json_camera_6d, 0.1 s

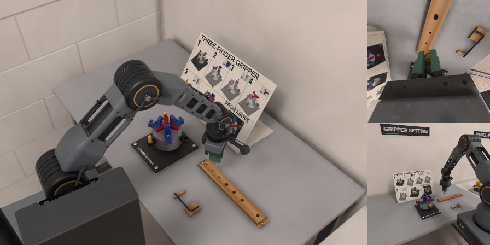R 111 114 1347, 2 70 71, -39 66 -64, 13. Base. Camera 1162, -1 -70 -72
{"arm": {"position": [0.111, 0.114, 1.347], "rotation": [0.922, 0.261, -0.285, -0.386, 0.661, -0.643], "gripper": 0.013}, "base": [0.000, 0.000, 0.000]}

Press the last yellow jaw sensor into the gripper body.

{"arm": {"position": [0.074, 0.074, 1.374], "rotation": [0.922, 0.264, -0.282, -0.386, 0.662, -0.642], "gripper": 0.000}, "base": [0.000, 0.000, 0.000]}
